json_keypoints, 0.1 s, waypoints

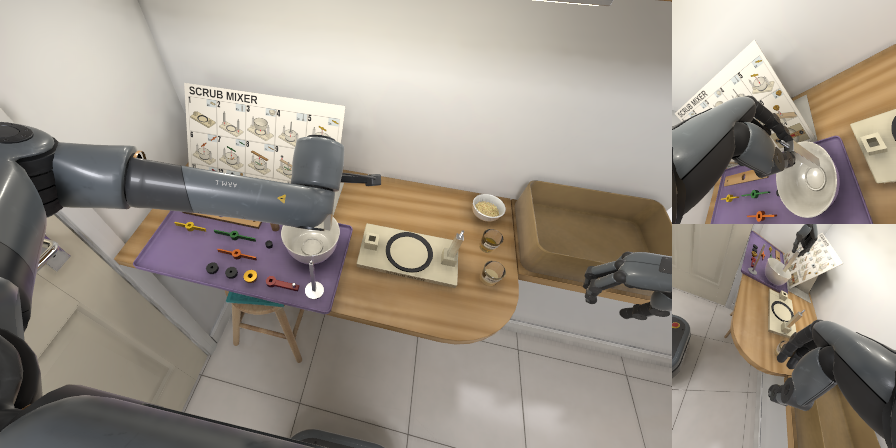R 445 -400 184, 0 -1 -100, 47 88 -1, 35, tips 17 21 123, 26 72 125, 6 73 124, -13 41 67. L 576 130 188, -1 3 -100, -97 -26 0, 1, tips 16 -34 124, 25 -60 125, 6 -45 63, -14 -43 56. Base. Head 11 53. Camera 123 15 711, 59 12 -80, 20 -98 0
{"right": {"points": [445.0, -398.8, 303.7, 431.9, -423.9, 183.9, 457.7, -375.6, 183.5], "thumb": [17.0, 21.3, 123.3], "index": [25.8, 72.2, 124.7], "middle": [5.6, 72.9, 124.4], "ring": [-13.1, 40.5, 66.8]}, "left": {"points": [577.1, 125.8, 308.3, 565.2, 126.9, 188.4, 585.9, 132.6, 188.3], "thumb": [15.8, -34.3, 123.6], "index": [24.6, -59.6, 124.7], "middle": [5.6, -45.0, 63.2], "ring": [-13.5, -42.7, 56.3]}, "base": [0.0, 0.0, 0.000], "head": [0.200, 0.920]}

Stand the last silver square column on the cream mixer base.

{"right": {"points": [445.0, -398.6, 303.9, 432.0, -423.4, 184.2, 457.6, -375.5, 183.7], "thumb": [16.6, 21.1, 123.3], "index": [25.8, 72.4, 124.7], "middle": [5.6, 73.1, 124.4], "ring": [-13.1, 40.5, 66.2]}, "left": {"points": [589.1, 81.7, 295.2, 576.9, 76.4, 175.5, 596.5, 81.7, 175.0], "thumb": [20.8, -50.5, 118.5], "index": [23.7, -44.7, 119.2], "middle": [5.6, -44.9, 62.9], "ring": [-13.5, -42.7, 56.0]}, "base": [0.1, 0.0, 0.001], "head": [0.197, 0.919]}
